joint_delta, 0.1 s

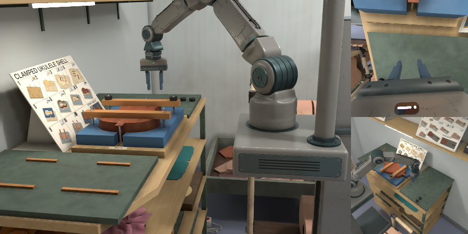R joints 47 42 16 81 -12 58 54, 538 -355 995, 0 0 -100, 99 14 0, 42. Torso joints 564. Base. Camera 104 1244 1346, 20 -94 -28, -98 -20 -4

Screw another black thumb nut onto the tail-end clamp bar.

R572531548482453502303500 B500500500
